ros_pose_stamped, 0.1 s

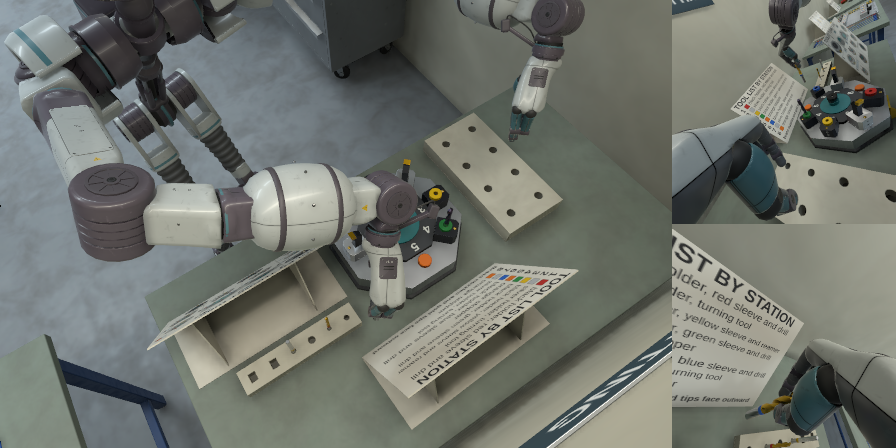R 830 -45 215, -12 -21 -97, 75 -66 5, 3, tips 22 40 153, 24 72 155, 9 55 79. L 774 507 233, 1 -1 -100, -50 86 -1, 24, tips 22 -27 153, 22 -89 155, 8 -54 92. Base. Camera 1031 -276 1164, -37 28 -89, 71 70 -7
right_pose: {position: {x: 0.8303, y: -0.0452, z: 0.2147}, orientation: {x: 0.907, y: 0.404, z: -0.098, w: 0.070}}
right_gripper: {position: 0.0029}
right_thumb: {thumb_x: 0.0216, thumb_y: 0.0402, thumb_z: 0.1526}
right_index: {index_x: 0.0241, index_y: 0.0718, index_z: 0.1548}
right_middle: {middle_x: 0.0090, middle_y: 0.0553, middle_z: 0.0790}
left_pose: {position: {x: 0.7736, y: 0.5065, z: 0.2328}, orientation: {x: -0.260, y: 0.965, z: -0.004, w: 0.002}}
left_gripper: {position: 0.0238}
left_thumb: {thumb_x: 0.0219, thumb_y: -0.0271, thumb_z: 0.1530}
left_index: {index_x: 0.0224, index_y: -0.0887, index_z: 0.1548}
left_middle: {middle_x: 0.0081, middle_y: -0.0539, middle_z: 0.0924}
base: {forward: 0.0000, left: 0.0000, turn_left: 0.000}

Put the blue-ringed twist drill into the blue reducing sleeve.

right_pose: {position: {x: 0.8189, y: -0.0071, z: 0.2267}, orientation: {x: 0.873, y: 0.474, z: -0.088, w: 0.078}}
right_gripper: {position: 0.0005}
right_thumb: {thumb_x: 0.0222, thumb_y: 0.0480, thumb_z: 0.1501}
right_index: {index_x: 0.0250, index_y: 0.0647, index_z: 0.1520}
right_middle: {middle_x: 0.0090, middle_y: 0.0553, middle_z: 0.0789}
left_pose: {position: {x: 0.7730, y: 0.5065, z: 0.2328}, orientation: {x: -0.261, y: 0.965, z: -0.004, w: 0.002}}
left_thumb: {thumb_x: 0.0217, thumb_y: -0.0272, thumb_z: 0.1530}
left_index: {index_x: 0.0225, index_y: -0.0886, index_z: 0.1547}
left_middle: {middle_x: 0.0080, middle_y: -0.0539, middle_z: 0.0925}
base: {forward: 0.0001, left: 0.0001, turn_left: 0.000}
